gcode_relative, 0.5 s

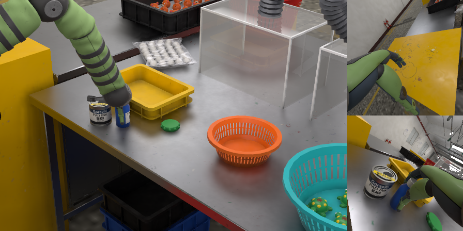R 525 -694 796, 37 -3 -93, 93 -6 37, 46, tips 15 12 147, 23 74 144, 6 72 143. L 632 -20 1037, 0 0 -100, -100 0 0, 118, tips 15 27 141, 23 -110 144, 6 -110 144. Camera -1136 -873 1738, 87 1 -50, 1 -100 1

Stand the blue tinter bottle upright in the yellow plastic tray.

T1 G91 G1 X-0.2 Y-0.3 Z42.5 A0.0 B0.0 C0.0 S25.7
T1 M100 (thumb) 0.6 8.6 0.8
T1 M100 (index) 0.0 -6.4 -1.3
T1 M100 (middle) 0.0 -3.6 0.5
